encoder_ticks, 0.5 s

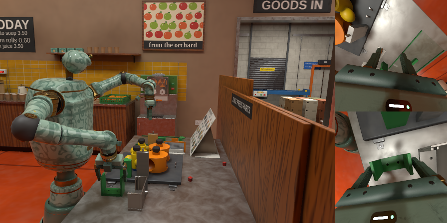R joints 80 73 -96 118 -108 71 -71, 371 -282 936, -1 33 -94, 100 3 0, 108. L joints 131 55 -126 109 -102 95 -143, 443 303 1101, 0 0 -100, -34 94 0, 53. Torso joints 375. Base. Camera 695 -1275 1418, -8 98 -17, 100 8 2
2957,2883,951,3391,817,2860,1245,108,3537,2678,617,3283,889,3130,417,53,375,0,0,2048

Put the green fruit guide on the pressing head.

2959,2883,952,3392,813,2863,1247,85,3538,2678,617,3283,889,3130,417,53,375,0,0,2048
